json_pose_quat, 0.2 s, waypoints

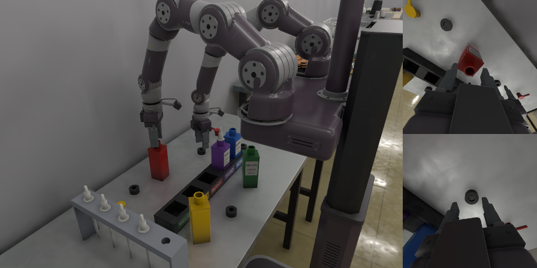R 459 -118 55, 0 0 -100, 87 -49 0, 56. L 505 116 170, 0 0 -100, 50 -87 1, 56. Base. Camera -177 809 688, 50 -73 -46, -83 -55 -3
{"right": {"position": [0.459, -0.118, 0.055], "rotation": [0.000, 0.864, 0.503, 0.000], "gripper": 0.056}, "left": {"position": [0.505, 0.116, 0.170], "rotation": [0.003, 0.966, 0.257, 0.002], "gripper": 0.056}, "base": [0.000, 0.000, 0.000]}

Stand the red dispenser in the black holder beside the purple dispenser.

{"right": {"rotation": [0.000, 0.866, 0.500, 0.001]}, "left": {"position": [0.505, 0.116, 0.154], "rotation": [-0.001, 0.967, 0.254, 0.002]}}
